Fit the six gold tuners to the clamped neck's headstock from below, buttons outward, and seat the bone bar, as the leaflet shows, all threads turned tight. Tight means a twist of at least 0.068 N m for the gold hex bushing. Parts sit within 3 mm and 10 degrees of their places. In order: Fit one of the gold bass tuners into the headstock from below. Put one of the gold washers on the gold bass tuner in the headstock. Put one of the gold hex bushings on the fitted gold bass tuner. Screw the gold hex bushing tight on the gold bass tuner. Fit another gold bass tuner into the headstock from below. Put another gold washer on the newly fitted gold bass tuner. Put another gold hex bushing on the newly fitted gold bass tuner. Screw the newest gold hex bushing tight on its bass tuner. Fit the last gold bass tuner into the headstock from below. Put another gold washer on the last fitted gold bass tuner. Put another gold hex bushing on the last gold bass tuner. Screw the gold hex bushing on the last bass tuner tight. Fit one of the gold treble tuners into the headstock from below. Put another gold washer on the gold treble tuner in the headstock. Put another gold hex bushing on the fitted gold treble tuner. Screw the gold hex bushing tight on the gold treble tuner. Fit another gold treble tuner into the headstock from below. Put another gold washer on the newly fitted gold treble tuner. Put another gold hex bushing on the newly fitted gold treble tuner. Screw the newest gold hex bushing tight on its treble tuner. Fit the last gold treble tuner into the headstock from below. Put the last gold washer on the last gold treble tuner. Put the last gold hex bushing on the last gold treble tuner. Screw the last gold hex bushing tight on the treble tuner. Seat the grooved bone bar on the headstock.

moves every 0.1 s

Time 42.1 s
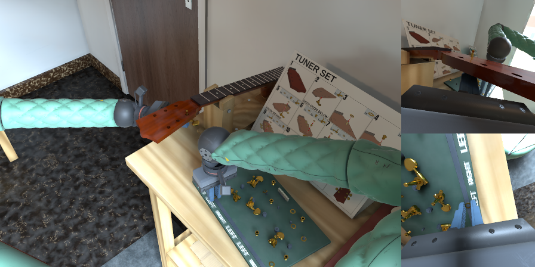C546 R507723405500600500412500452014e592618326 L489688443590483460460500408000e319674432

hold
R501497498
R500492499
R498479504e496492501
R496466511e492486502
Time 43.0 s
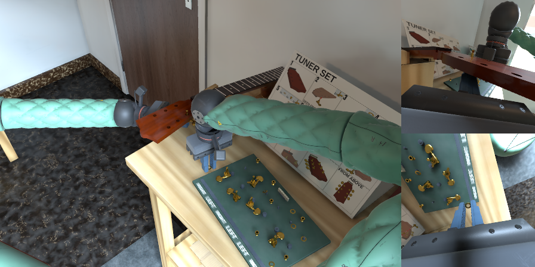C546 R503699416500600500412500452014e586607328 L489688443590483460460500408000e319674432

R485450534e476486520
R484452535e473488522
R481455538e469489526
R479462539e467493529
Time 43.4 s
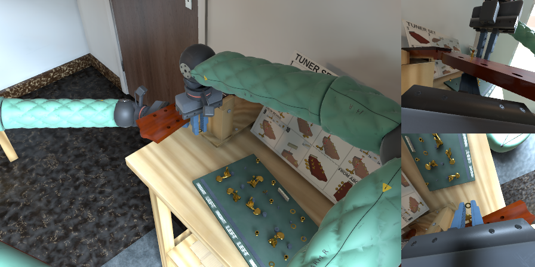C546 R496679432500600500412500452014e575601335 L489688443590483460460500408000e319674432

R479477534e470499530 L501496499
R482494526e476505526
R489503514
R497505504
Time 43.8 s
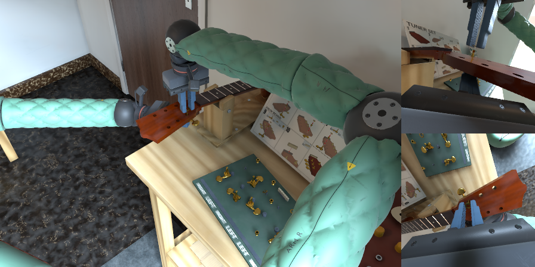C546 R489674443500600500412500452014e566600344 L489688444590483460460500408000e320674432

hold
hold
R500501498
hold
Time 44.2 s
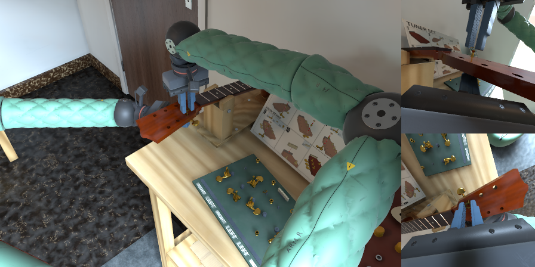C546 R489675444500600500412500452014e566600344 L489688443590484460460500408000e320674432

L500497498
hold
R500500498 L501497498
R500502498500499500500
R500505498
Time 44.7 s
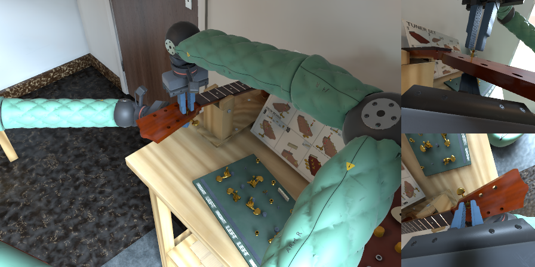C546 R489675443500600500413500452014e566600345 L489688443590483460460500408000e320674432

R500506498
R500506498
R500506498
R501506499
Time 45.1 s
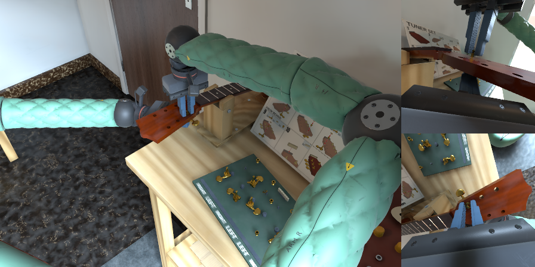C546 R488678443500600500413500451014e566602345 L489688443590483460460500408000e320674432

R501505499
R500504499
R500500498
hold
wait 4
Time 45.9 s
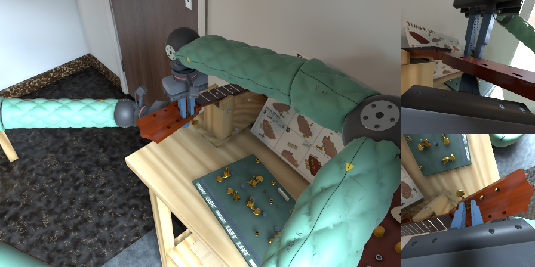C546 R489679443500600500413500451014e566602345 L489688443590483460460500408000e320674432

R500500498500500500506
hold
hold
R500498499 L500496498
R500495499
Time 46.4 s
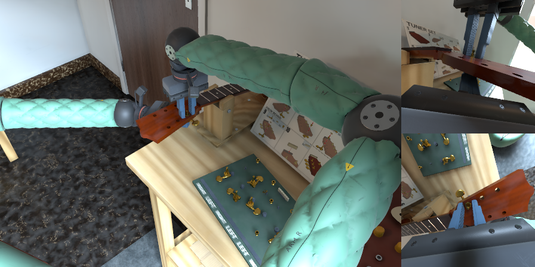C546 R489678443500600500413500451020e566602345 L489688443590483460460500408000e319674432

R505491493
R512488486500499500500
R525493474
R537502464500498500500
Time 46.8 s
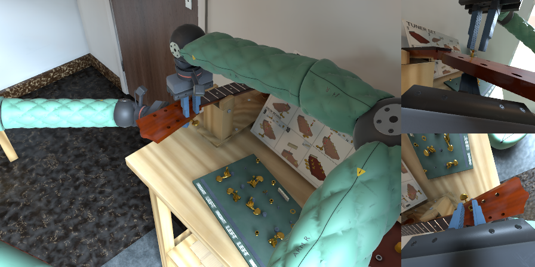C546 R492675440500600500413500451020e571601340 L489688443590484460460500408000e319674432

R546513458500497500500e540509464
R547520460500497500500e538512464
R546527463500497500500e536517466 L501497499
R545531465500497500500e534521468
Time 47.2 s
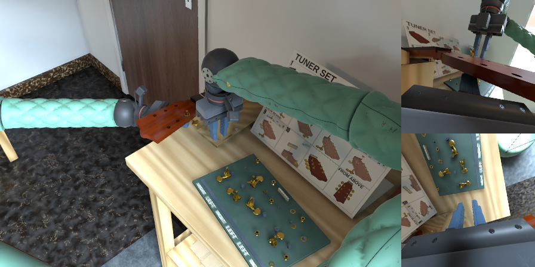C546 R510681424500600500415501447020e587604323 L489688443590484460460500408000e319674431

R544534468499497500500e531523470
R545537469499497500500e530525470
R543539471500497500500e528527471
R542540472500497500500e525526472
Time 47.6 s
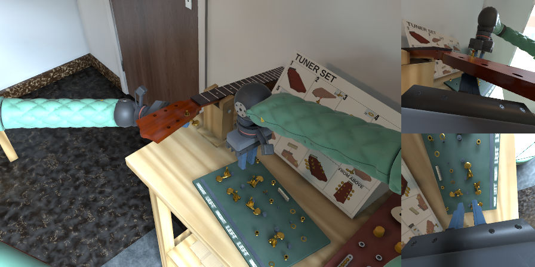C546 R530697410500600500418500443020e600613309 L489688443590483460460500408000e319674432

R539542474500497500500e521526476
R536542478500497500500e519526478
R528536483e514522485
R517526489500499500500
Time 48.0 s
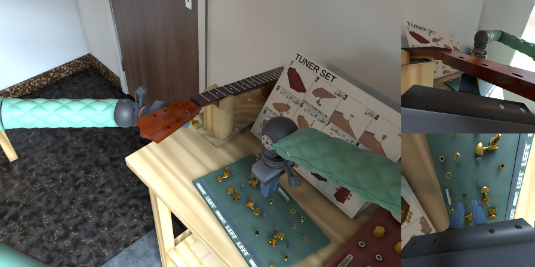C546 R545714401500600500420500440020e609623298 L489688443590483460460500408000e319674432

R508514494
hold
hold
hold
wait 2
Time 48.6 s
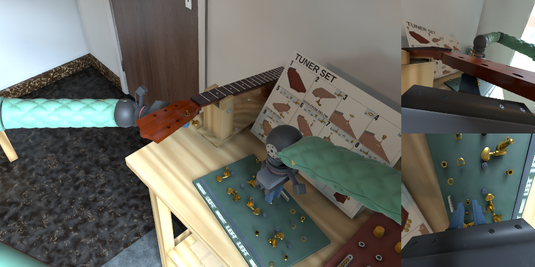C546 R547717400500600500420500440020e610625297 L489688443590483460460500408000e320674432

R499500500
hold
hold
hold
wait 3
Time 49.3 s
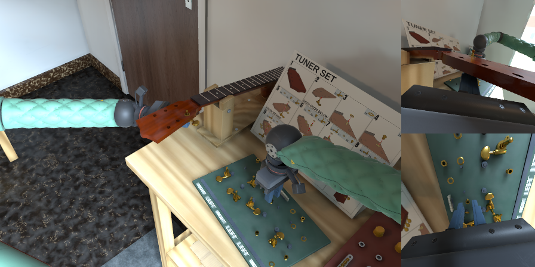C546 R547717400500600500420500440020e610625297 L489688443590483460460500408000e320674432

R500505499500497500500
R500510499500494500500
R500511499500494500500
R500508499
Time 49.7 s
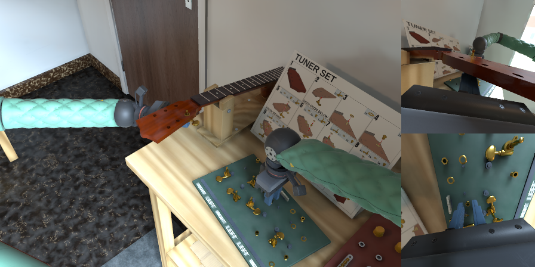C546 R547721400500600500425500434020e610627298 L489688443590483460460500408000e319674432

R500504499 L500496498
hold
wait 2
R500500499500500500480
hold
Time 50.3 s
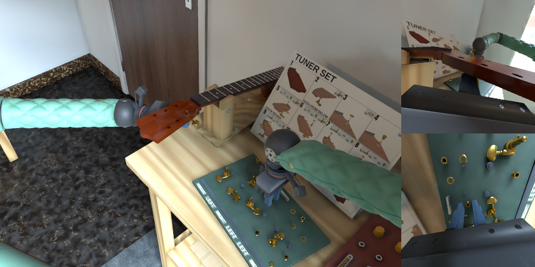C546 R547721401500600500425500434020e610627298 L489688443590484460460500408000e319674432

L500497499
hold
hold
L501497498
hold
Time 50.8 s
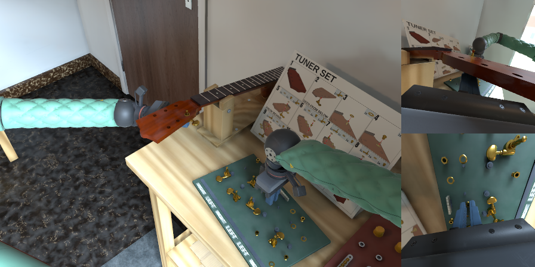C546 R547721401500600500425500434009e610627298 L489688443590483460460500408000e319674432

hold
hold
R500497498
R499492499501499500500
R492481505501496500500
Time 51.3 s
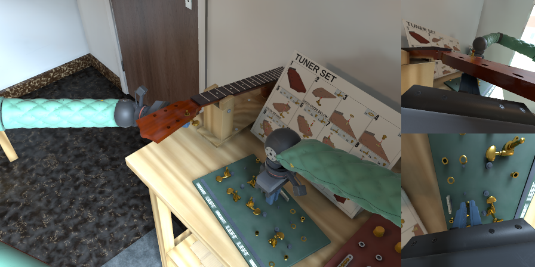C546 R547720400500600500425500434009e610627298 L489688443590483460460500408000e320674432

R483471512500493500500e489485517
R470462521500490500500e481479530
R461460527500488500500
R456460530500486500500
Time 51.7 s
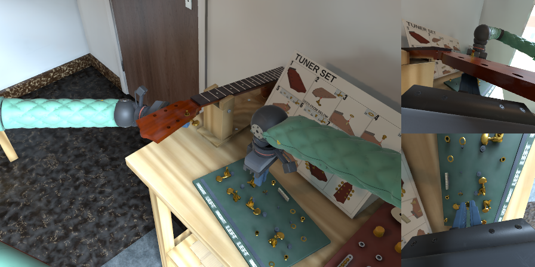C546 R536706409500600500434500425009e604619307 L489688443590483460460500408000e319674432

R454460532500485500500e470483544
R454461532500485500500e468483543
R454462532500486500500e467485542
R454463532501486500500e466489542
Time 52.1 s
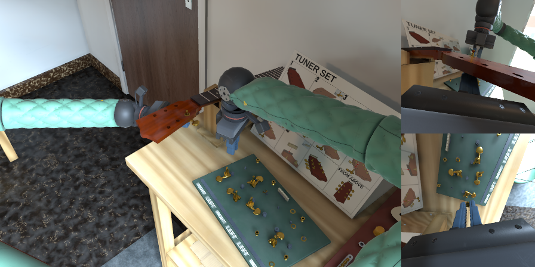C546 R517690422500600499451499413009e591611323 L489688443590483460460500408000e320675432

R454464533501486500500e464490541 L501496498
R454465532500486500500e462491540
R454467532500486500500e461493540
R458475529501487500500e464497536
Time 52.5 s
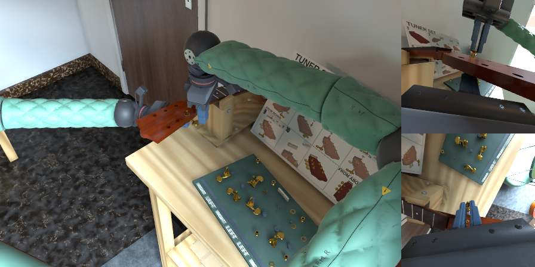C546 R498675437500600499470499405009e576606339 L489688443590483460460500408000e320674432

R466486523501490501500e470502530
R481498512501494501500 L501496498
R494505503
R501506499 L501497498
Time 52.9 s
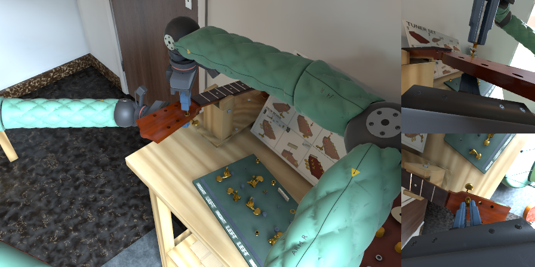C546 R488672444500600500480500402009e569606346 L489688443590484460460500408000e320674432

R501504498
hold
hold
hold
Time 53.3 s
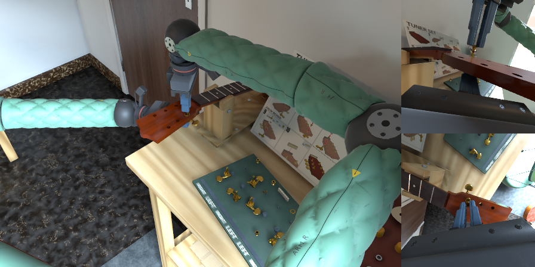C546 R488673444500600500480500402009e569607346 L489688443590483460460500408000e319674432

hold
R500501498500489500500
R500504498500469500500
R500506498500453500500e505522509
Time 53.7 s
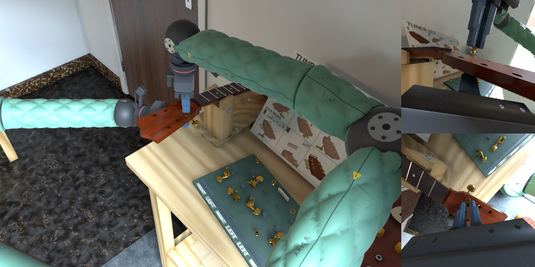C546 R488674443500600500499500400009e570609347 L489688443590483460460500408000e319675432

R500507498500448500500e505523509
R500505498500448500500e504522508
R500504498500448500500e504523508
R501502498500447500500e503521508
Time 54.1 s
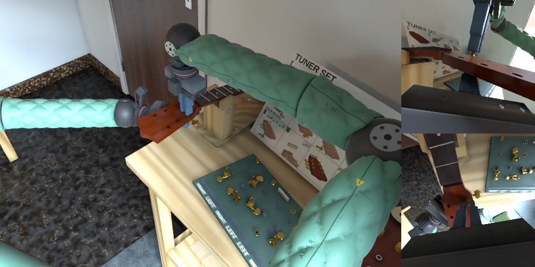C546 R488676443500600500574500433009e572617349 L489688443590483460460500408000e320675432

R501502498500447501500 L500496498
R501502498500448500500e502520507
R500502498500448500500
R500501499500447500500e499515507
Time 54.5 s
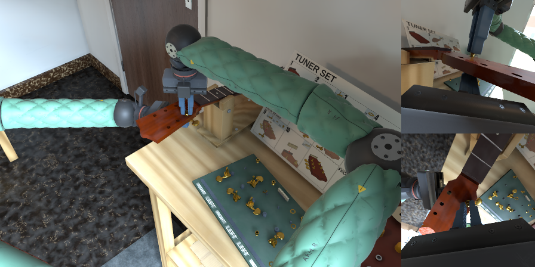C546 R489677443500600500600500502009e574624350 L489688443590483460460500408000e319674431

R501501499500448500500 L501496499
R500501498500459500500
R500501498500478500500
L501497498
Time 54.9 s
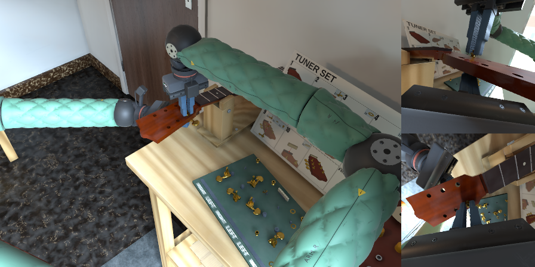C546 R489677443500600499588500547009e575628351 L489688444590484460460500408000e319674432

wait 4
R501500498
hold
hold
hold
R500501498501524500500
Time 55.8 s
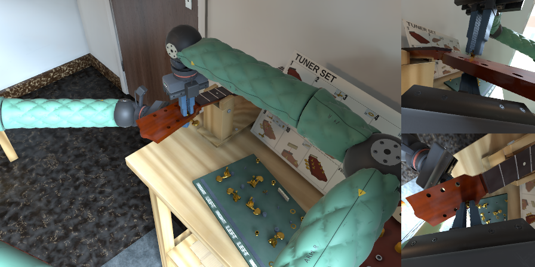C546 R489677443500600500588500547009e575628351 L489688443590483460460500408000e320674432

R500503498500547500500e496491500
R500502498500558500500
R500502498500559500500
R500502498500559500500e494488500
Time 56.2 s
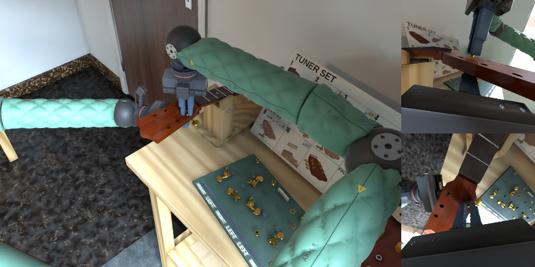C546 R489677443500600500597500475009e574623350 L489688443590483460460500408000e320675432

R500502498500559500500
R500502498500559500500e492485500
R500502498500558500500 L500496498
R500502498499559500500e491484500
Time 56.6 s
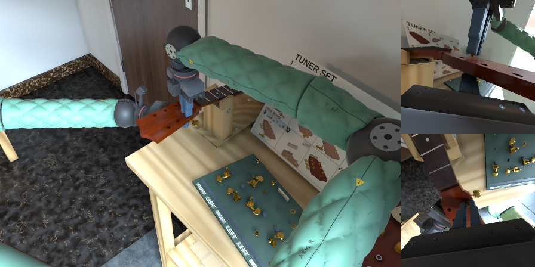C546 R488677443500600500546500411009e572616348 L489688443590483460460500408000e319675432

R500502498499560500500
R500502498500559500500
R501502498500559500500e490484500
R501502498500559500500
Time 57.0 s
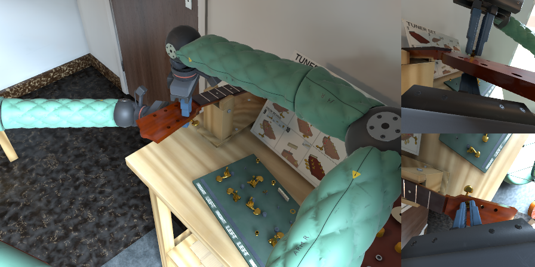C546 R488677444499600500463500407009e569608346 L489688443590484460460500408000e319674431

R501502498499558499500
R501502498499558499500e485481500 L501497498
R501502498500561499500
R501502498500561499500
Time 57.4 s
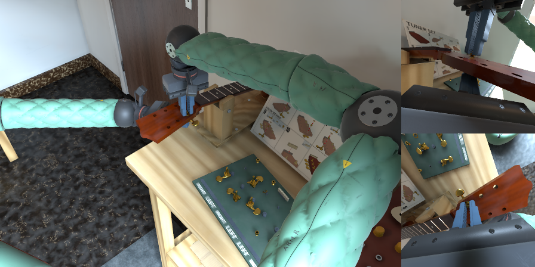C546 R488677444500600500406500467009e564598345 L489688443590483460460500408000e319674432

R501502498500561500500e481479499 L501497499
R501502498500562500500
R501502498500562499500
R501502498499562499500e474476499
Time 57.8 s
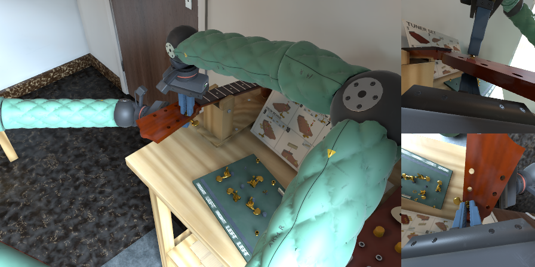C546 R489677444500600500414500551009e557588342 L489688443590483460460500408000e320675432

R501502497499563500500
R501502497500562499500
R501502497500562499500
R500502497500562499500e463476500
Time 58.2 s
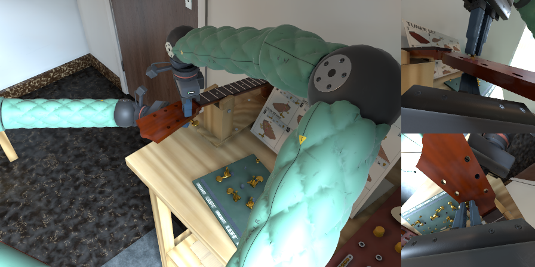C546 R489678443500600500486500599009e545576339 L489688443590483460460500408000e320675432

R500502498499562500500
R500502498499553500500
R501502498500530500500
hold
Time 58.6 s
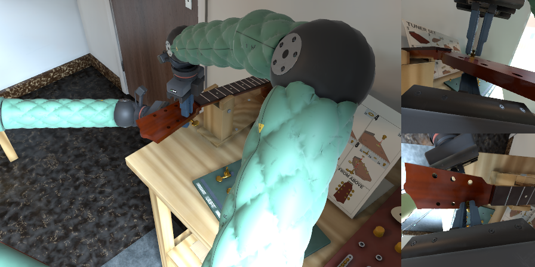C546 R489678443500600500554500584009e533567337 L489688443590483460460500408000e320675432

hold
R501502498500475499510
R500502498500451499507
R500502498500439500500
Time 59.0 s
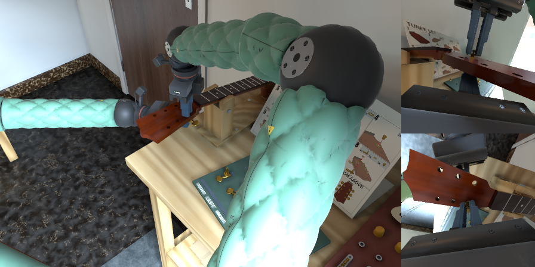C546 R489678443500600500535500594009e539571338 L489688443590483460460500408000e320675432

R500501498500439500500e533532512
R500499499500438500500 L500496498
R499499499500439500500e527532512
R500500499500440501500
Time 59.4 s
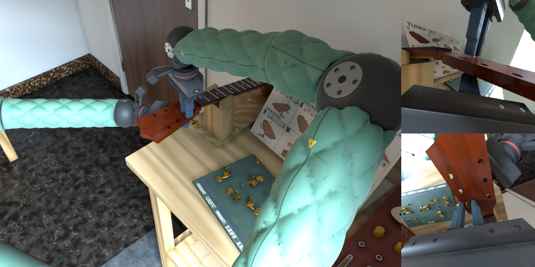C546 R489678443500600500441500581016e552583341 L489688443590483460460500408000e319675432

R500500498500440501500e522531511
R501501498500439500500
R500500498501440500500
R500500498500440501500e516530510
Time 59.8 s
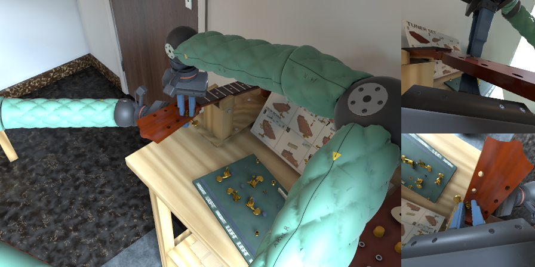C546 R489678443500600500400500508016e561594343 L489688443590484460460500408000e319674432

R500500498500439501500 L501497498
R500501498500440500500
R501501498501440500500e511528510
R500501499500439500500
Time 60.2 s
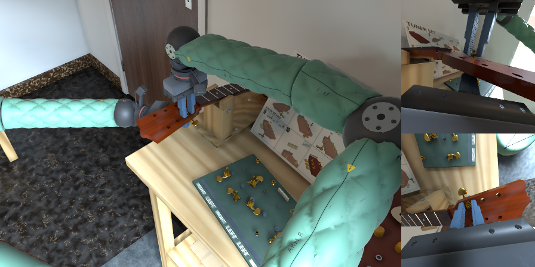C546 R489678443500600500431500428016e567604346 L489688443590483460460500408000e320674432

R500500499500440500500e507525509
R500500498500441500500
R501500498500442501500e506523507
R501501498500442501500
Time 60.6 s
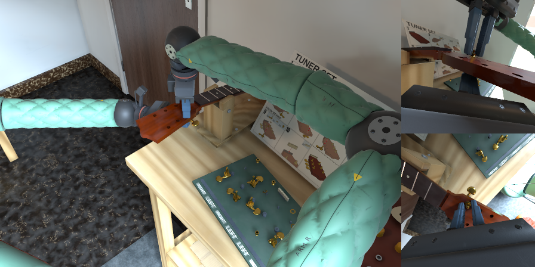C546 R488678443500600500499500400016e571613348 L489688443590483460460500408000e320675432

R500500499500443500500
R500500498500443500500e502520508
R500500498500442500500
R500500498500442500500
